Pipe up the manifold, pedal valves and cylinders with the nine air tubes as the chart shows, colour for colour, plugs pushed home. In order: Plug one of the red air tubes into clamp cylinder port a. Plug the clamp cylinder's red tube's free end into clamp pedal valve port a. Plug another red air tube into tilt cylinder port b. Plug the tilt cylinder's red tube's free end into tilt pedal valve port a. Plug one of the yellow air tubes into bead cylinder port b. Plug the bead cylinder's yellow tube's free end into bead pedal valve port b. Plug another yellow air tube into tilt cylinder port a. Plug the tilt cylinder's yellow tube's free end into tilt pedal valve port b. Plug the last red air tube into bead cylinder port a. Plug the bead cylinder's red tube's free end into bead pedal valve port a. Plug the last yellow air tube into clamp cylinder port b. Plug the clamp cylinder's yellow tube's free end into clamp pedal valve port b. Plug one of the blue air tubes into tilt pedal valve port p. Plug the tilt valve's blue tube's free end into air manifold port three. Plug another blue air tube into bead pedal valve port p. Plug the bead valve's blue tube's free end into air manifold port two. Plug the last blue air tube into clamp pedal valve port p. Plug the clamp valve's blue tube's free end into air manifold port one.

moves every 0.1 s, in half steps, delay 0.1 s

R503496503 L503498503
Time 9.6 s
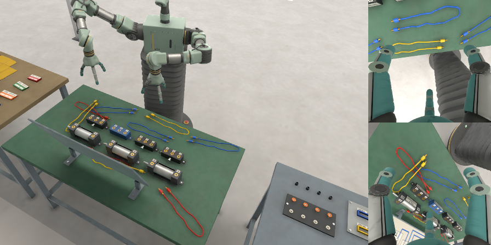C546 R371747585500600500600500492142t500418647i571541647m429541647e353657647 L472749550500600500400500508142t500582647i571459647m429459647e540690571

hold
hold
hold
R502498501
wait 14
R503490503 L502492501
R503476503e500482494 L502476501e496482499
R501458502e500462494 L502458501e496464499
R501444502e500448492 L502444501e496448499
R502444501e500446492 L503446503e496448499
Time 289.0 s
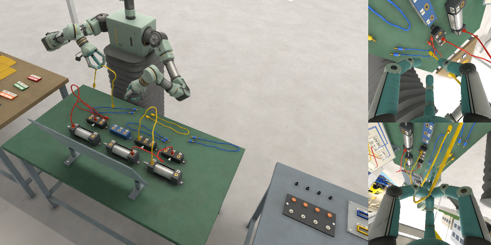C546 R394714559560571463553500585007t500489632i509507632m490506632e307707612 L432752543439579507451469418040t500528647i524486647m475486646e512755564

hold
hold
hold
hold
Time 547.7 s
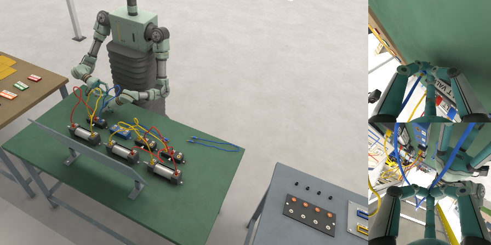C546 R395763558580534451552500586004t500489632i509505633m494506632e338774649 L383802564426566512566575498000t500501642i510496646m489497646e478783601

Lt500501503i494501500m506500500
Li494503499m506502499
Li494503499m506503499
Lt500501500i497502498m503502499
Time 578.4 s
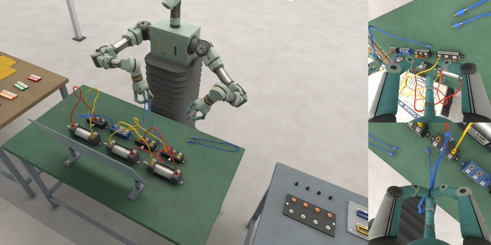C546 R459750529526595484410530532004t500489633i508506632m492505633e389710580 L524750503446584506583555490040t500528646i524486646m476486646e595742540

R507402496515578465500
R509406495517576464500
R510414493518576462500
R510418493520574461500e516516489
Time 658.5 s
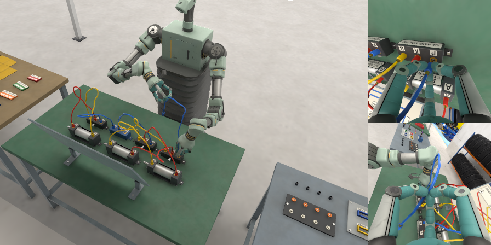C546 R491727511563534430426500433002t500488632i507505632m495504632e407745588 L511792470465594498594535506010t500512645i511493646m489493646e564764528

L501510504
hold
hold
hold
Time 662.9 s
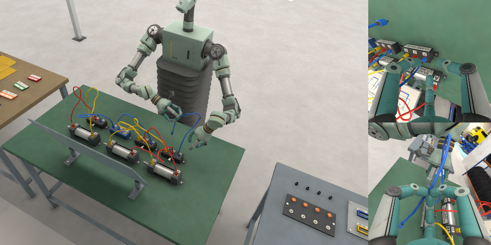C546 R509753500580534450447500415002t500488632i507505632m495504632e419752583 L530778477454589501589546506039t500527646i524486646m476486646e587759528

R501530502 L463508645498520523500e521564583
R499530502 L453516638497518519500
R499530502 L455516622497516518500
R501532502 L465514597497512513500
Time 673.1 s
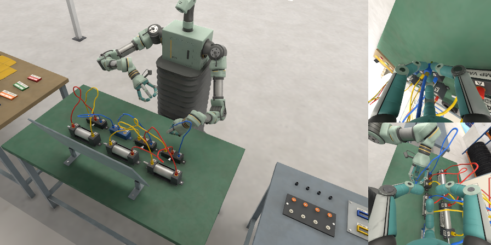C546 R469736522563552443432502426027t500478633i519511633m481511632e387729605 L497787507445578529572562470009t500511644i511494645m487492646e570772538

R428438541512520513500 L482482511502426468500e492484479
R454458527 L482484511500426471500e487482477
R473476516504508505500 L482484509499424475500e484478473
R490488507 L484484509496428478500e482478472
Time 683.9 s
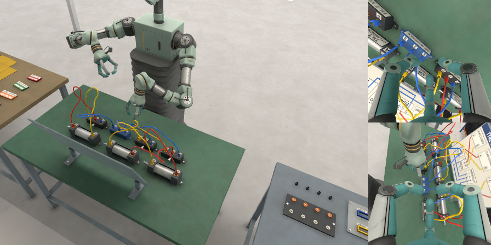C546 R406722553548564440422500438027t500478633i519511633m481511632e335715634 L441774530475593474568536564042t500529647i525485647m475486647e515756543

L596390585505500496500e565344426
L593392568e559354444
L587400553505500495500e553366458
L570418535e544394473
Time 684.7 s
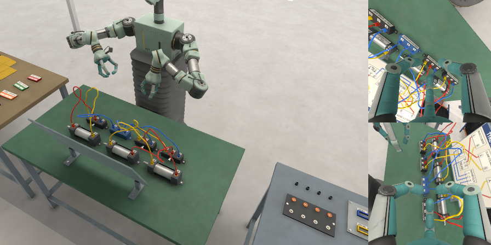C546 R406722553548564440422500438027t500478633i519511633m481511632e335715634 L463748546476594476569533565041t500528647i525485647m475486647e533717527

hold
hold
hold
hold
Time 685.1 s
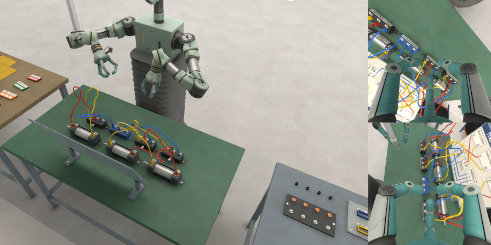C546 R406722553548564440422500438027t500478633i519511633m481511632e335715634 L463747545477594477569533565041t500528647i525485647m475486647e533716527

hold
hold
hold
hold
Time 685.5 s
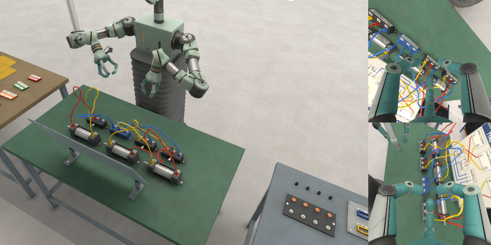C546 R406722553548564440422500438027t500478633i519511633m481511632e335715634 L463747545477594477569533565041t500528647i525485647m475486647e533716527

done
